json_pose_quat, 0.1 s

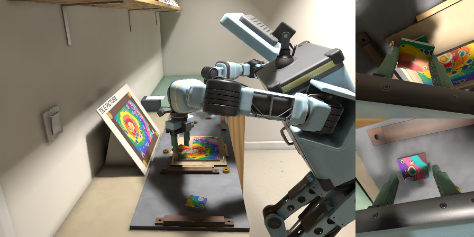R 401 -420 57, 0 0 -100, -1 100 0, 63. L 519 96 75, 0 0 -100, -62 -78 0, 54. Base. Camera 410 1130 558, 11 -94 -33, -99 -9 -5
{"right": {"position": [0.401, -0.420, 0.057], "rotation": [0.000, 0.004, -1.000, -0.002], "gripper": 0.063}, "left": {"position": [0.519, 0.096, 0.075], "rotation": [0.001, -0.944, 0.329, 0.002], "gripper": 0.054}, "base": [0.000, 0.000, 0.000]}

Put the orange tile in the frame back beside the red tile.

{"left": {"position": [0.514, 0.058, 0.076], "rotation": [0.000, -0.986, 0.169, 0.000], "gripper": 0.044}}
